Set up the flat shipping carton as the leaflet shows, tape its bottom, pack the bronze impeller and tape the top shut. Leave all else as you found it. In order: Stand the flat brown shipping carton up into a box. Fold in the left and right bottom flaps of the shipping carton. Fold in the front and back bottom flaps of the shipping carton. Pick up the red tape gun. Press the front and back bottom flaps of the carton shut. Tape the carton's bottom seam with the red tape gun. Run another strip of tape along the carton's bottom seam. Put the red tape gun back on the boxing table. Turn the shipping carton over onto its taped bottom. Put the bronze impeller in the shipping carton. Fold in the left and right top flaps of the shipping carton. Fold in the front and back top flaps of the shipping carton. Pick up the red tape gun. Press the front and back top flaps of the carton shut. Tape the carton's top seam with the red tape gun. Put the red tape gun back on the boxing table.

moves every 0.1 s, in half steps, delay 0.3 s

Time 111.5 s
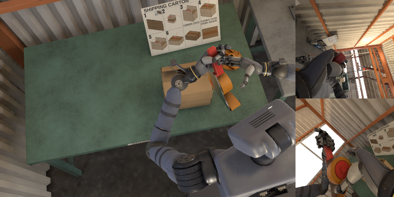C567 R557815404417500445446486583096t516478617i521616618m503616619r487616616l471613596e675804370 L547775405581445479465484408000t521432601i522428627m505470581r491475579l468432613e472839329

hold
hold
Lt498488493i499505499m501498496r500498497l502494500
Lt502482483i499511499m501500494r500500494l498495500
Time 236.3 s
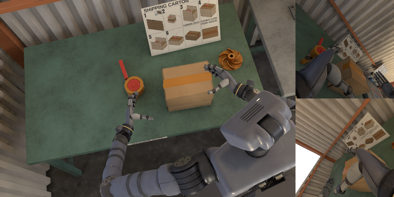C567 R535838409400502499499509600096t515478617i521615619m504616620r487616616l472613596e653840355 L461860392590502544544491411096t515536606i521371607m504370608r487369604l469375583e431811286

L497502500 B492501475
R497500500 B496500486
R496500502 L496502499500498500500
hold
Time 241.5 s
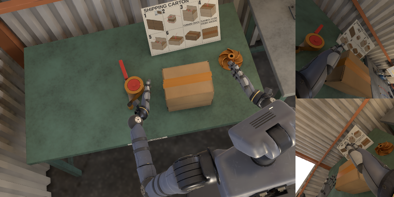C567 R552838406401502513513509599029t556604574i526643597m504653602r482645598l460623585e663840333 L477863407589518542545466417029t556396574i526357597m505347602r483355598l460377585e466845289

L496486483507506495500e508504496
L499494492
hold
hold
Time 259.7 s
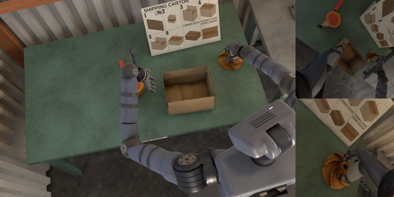C567 R573906474500600499465500594045t515516624i524576625m506576625r490540566l479539560e617820390 L483832415591538516540409488028t556396574i527359600m504347603r482355597l460377585e448820329

Rt500504500i500495500m500495500
Rt500504500i500495500m500501500
Rt500502500i500499500m500498500
Rt501516496i499493498m500492497r500501499l500500499
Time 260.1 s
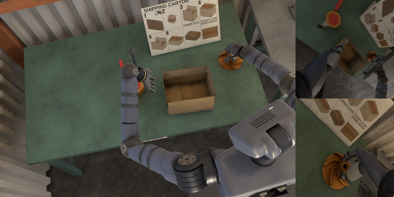C567 R573906474500600500465500594034t515521624i524570625m506571625r490540566l479539560e617820390 L483832415591538516540409488028t556396574i527359600m504347603r482355597l460377585e448820329

Rt502526492i498487496m500486495r500500497l500500497
Rl501500497
Rt502525493i498486496m499485495r500500497
Rr500500497l501501497
hold
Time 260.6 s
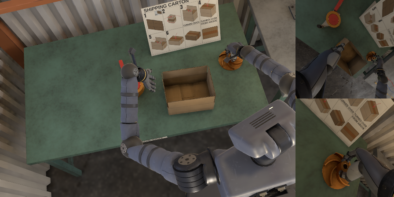C567 R573906474500600500465500594029t516524624i524568625m506570625r490540564l479539558e617820390 L483832415591538516540409488028t556396574i527359600m504347603r482355597l460377585e448820329

Rt502525492m500486495r500500497l500500498
Rr500501497l500500498
hold
hold
R500496500t501525492r500501498l500501498
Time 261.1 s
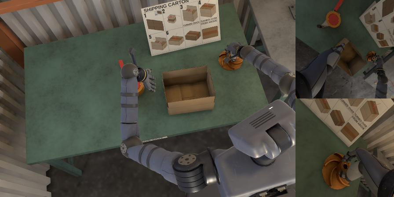C567 R573906474500600500465500594029t515524624i523567625m505569625r490540560l479540554e617820390 L483832415591538516540409488028t556396574i527359600m504347603r482355597l460377585e448820329

R500492500
R500486500t501526492
R500472500t502529490i498484495m500484494r499501499l500501499e525486508
R500458500t503533488i498483495m500482493e535480511
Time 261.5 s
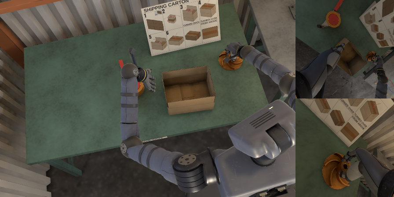C567 R573906474500600499465500594029t515524624i523567625m506569625r490541557l479540552e617820390 L483832415591538516540409488028t556396574i527359600m504347603r482355597l460377585e448820329

R499442502t503535486i498482494m500481492r499501499
R501430498i499487495m499479491
R503436497t502518492i499491497m499488496r500501500
R501436498t502513495i499489497r500501500
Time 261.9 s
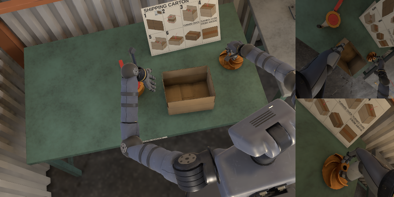C567 R573901474500600500465500594021t516528623i523561624m506569626r490542556l478541551e621819391 L483832415591538516540409488028t556396574i527359600m504347603r482355597l460377585e448820329

R500438500t499486508i501504503m501506506r500498510l501498509
R500458500t499488507i501502502m501504505
Rt499492506i500500502m501502504
Rt499500502i500498501m500497501r500500503
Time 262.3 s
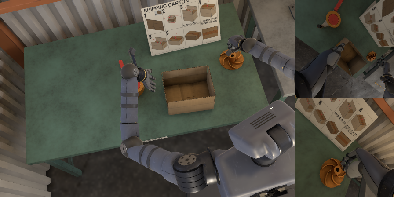C567 R573886474500600500465500594000t516549618i523555623m505552620r490543556l478541551e630814393 L483832415591538516540409488028t556396574i527359600m504347603r482355597l460377585e448820329

Rt500504500i500496500m500495500
R500500500t500491500i500507500m500509500
Rt500480500i500514500m500519500
Rt500472500i500525500m500523500
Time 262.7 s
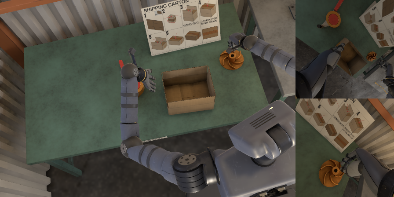C567 R573883474500600500465500594000t515539625i523556626m506554625r490540566l479539560e633812393 L483832415591538516540409488028t556396574i527359600m504347603r482355597l460377585e448820329

Rt500476500i500521500m500522500
Rt500477500i500527500m500522501
Rt500473499i500528499m500525501
Rt500479498m500520500
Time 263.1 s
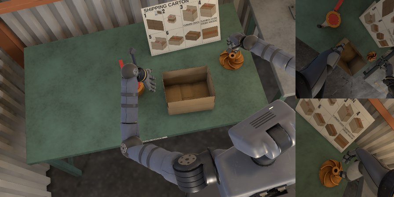C567 R573883474500600500465500594039t515519625i524574626m506573625r490540566l479539560e633812393 L483832415591538516540409488028t556396574i527359600m504347603r482355597l460377585e448820329

Rm500515499
Ri500502499
hold
hold
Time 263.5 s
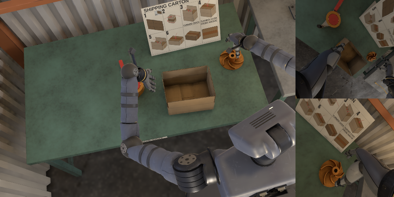C567 R573883474500600500465500594096t515490623i524605625m506601626r490540566l479539560e633812393 L483832415591538516540409488028t556396574i527359600m504347603r482355597l460377585e448820329

hold
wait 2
R502510501t500504502i500501500m500499500
R503522500t500510502i500498500m500496500
R503538500t500509502
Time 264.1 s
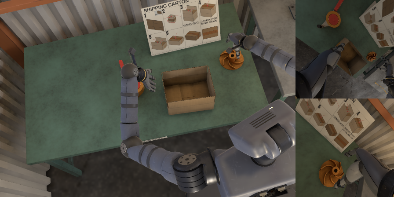C567 R573883474500600500465500594096t515488623i523601626m506606626r490540566l479539560e633812393 L483832415591538516540409488028t556396574i527359600m504347603r482355597l460377585e448820329

R504548501t500505501i500497500m500496500
R503554503i500497500m500496500
R506554502i500497500m500496500
R504548501i500497500m500496500
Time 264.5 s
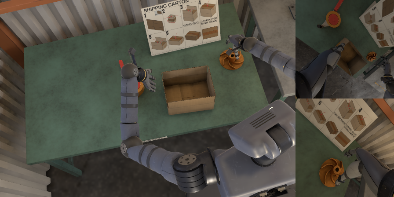C567 R574889474500600499465500594090t515496625i523599626m506602626r490540566l479539560e631813393 L483832415591538516540409488028t556396574i527359600m504347603r482355597l460377585e448820329

R502542501i500497500m500495500
R502538501
R500532500t500495499i500497500m500495500
R500522500m500495500
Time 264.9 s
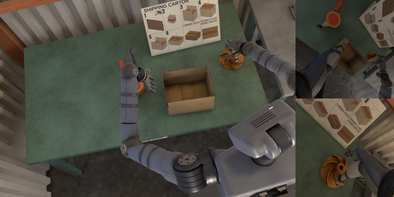C567 R575899475500600499465501594085t515496625i523595626m506597625r490540566l479539560e624818391 L483832415591538516540409488028t556396574i527359600m504347603r482355597l460377585e448820329

R500514500i500497499m500495500
Rm500495500
Ri501497500m500495500
R500500500i501494500m500495500
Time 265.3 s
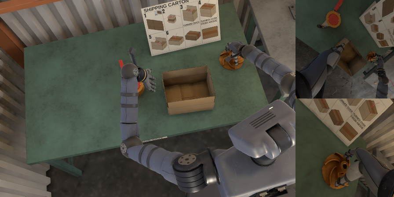C567 R575906475500600499465500594085t515492624i523592626m506591625r490540566l479539560e618820390 L483832415591538516540409488028t556396574i527359600m504347603r482355597l460377585e448820329

Rm500495500
Ri500495500m500495500
Ri500495500m500495500
Ri500495500m500495500
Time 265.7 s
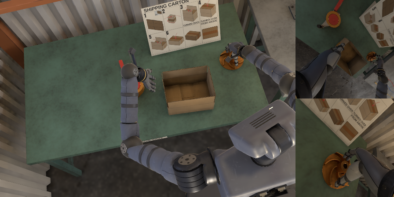C567 R575906475500600500465500594079t515491624i524586625m506585626r490540566l479539560e617820390 L483832415591538516540409488028t556396574i527359600m504347603r482355597l460377585e448820329

Ri500495500m500495500
Ri500495500m500495500
Ri500495500m500495500
Ri500495500m500495500
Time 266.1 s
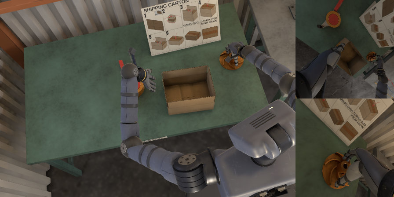C567 R575906475500600500465500594073t515491624i524580625m506579626r490540566l479539560e617820390 L483832415591538516540409488028t556396574i527359600m504347603r482355597l460377585e448820329

Ri500495500m500495500
Ri500495500m500495500
Ri500495500m500494500
Ri500495500m500500499
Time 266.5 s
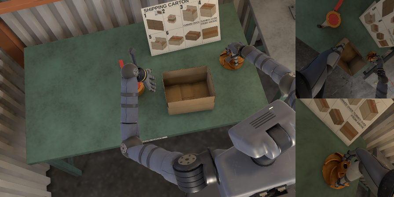C567 R575906475500600500465500594067t515491624i524574625m506573626r490540566l479539560e617820390 L483832415591538516540409488028t556396574i527359600m504347603r482355597l460377585e448820329

Ri500495500m500500499
Rt500502501i500499500m500498499
Rt500512503i499495499m500492499r500500499l500500499
Rt500526503i498489497m500486496r500500497l500500497
Rt501539501i497483494m499481493
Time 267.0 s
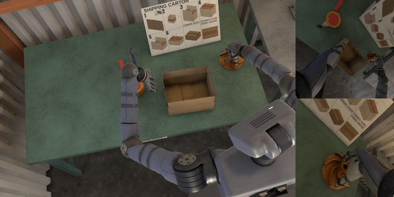C567 R575906475500600500465500594063t515491624i524569626m506571625r490540566l479539560e617820390 L483832415591538516540409488028t556396574i527359600m504347603r482355597l460377585e448820329

Rt501533499i498485495m499483493r500500497
Rt501522496i499488496m499487494r500500497l501501498
Rm500488495l501501498
Rr500500497l501501498
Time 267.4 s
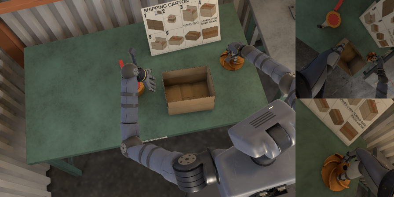C567 R575906475500600500465500594031t515515628i523561624m506562624r490540564l479540557e617820390 L483832415591538516540409488028t556396574i527359600m504347603r482355597l460377585e448820329

Rt502530491i498484496m500480494l500500498
Rt503538485i494471492m498469491r500501497l500500498
Rt502539486l500500498
hold
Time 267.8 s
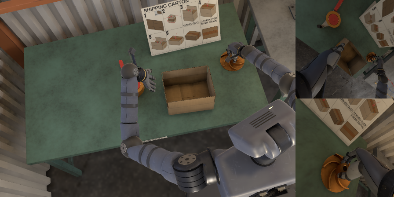C567 R575906475500600499465500594029t515516627i523559623m506561623r490541561l479540555e617820390 L483832415591538516540409488028t556396574i527359600m504347603r482355597l460377585e448820329

Rt501541487i493479491r500501498l500501498
hold
Rm496474485
R504500495498500499500r500501499
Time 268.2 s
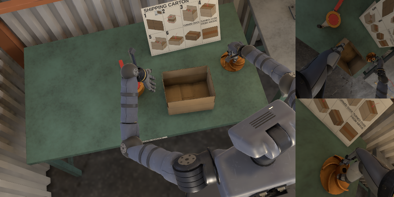C567 R574906475500600500465500594027t516511625i525551626m507555628r490541558l479541553e617820390 L483832415591538516540409488028t556396574i527359600m504347603r482355597l460377585e448820329

R505498497
R504494498
R504488498t502543488m496474484
R503480500
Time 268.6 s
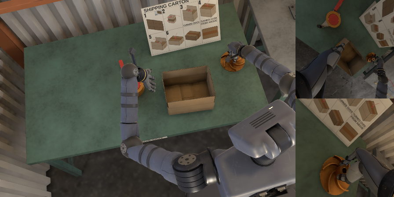C567 R574906475500600501465499594027t516511625i524551626m507555628r490542556l478541551e617820390 L483832415591538516540409488028t556396574i527359600m504347603r482355597l460377585e448820329

R500474500
R497470500m496473483
R497474500
R497474500
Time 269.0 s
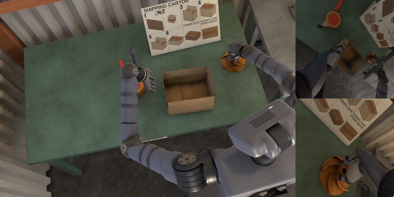C567 R575905475500600500465500594027t516511625i524550626m507555628r490543556l478541551e620820390 L483832415591538516540409488028t556396574i527359600m504347603r482355597l460377585e448820329

Ri495484492m496472481
R500486500
hold
hold
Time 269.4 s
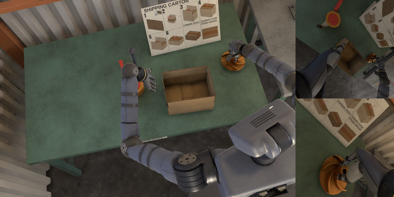C567 R575902475500600500465500594026t516511625i523548625m507555628r490543556l478541551e623819390 L483832415591538516540409488028t556396574i527359600m504347603r482355597l460377585e448820329

Rm496471480
hold
R500490497
R498488496
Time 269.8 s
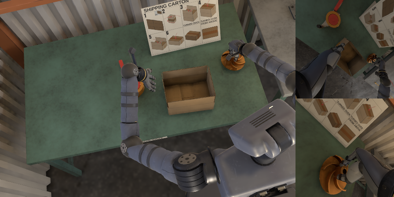C567 R575901475500600500465500594026t516511625i523548625m507555628r490543556l478541551e623819391 L483832415591538516540409488028t556396574i527359600m504347603r482355597l460377585e448820329

Rm496470479
hold
hold
Rm496469478
hold
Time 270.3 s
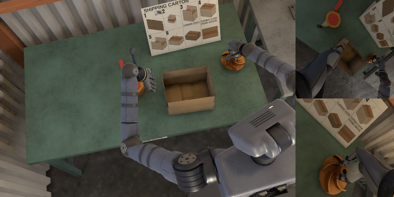C567 R575901475500600500465500594025t516511625i523548625m507555628r490543556l478541551e623819391 L483832415591538516540409488028t556396574i527359600m504347603r482355597l460377585e448820329

hold
hold
hold
hold
